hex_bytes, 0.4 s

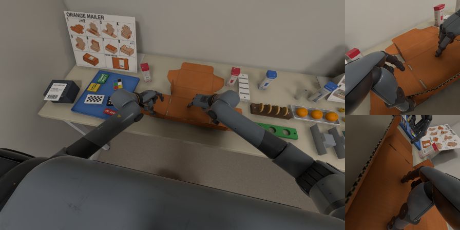R 141 654 418, 9 96 25, -88 -4 48, 67, tips 17 -11 122, 28 100 125, 6 44 75, -13 40 67. L -78 613 408, 32 95 -2, -32 9 -94, 47, tips 17 -2 122, 27 -88 124, 6 -44 75, -13 -40 67. Base. Camera 672, 0 87 50, 100 0 0

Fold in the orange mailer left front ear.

80080080080080080076780080080080080080080080080080080080096C6198707767E868B8838027E67FD800800800800800800800800800800800800
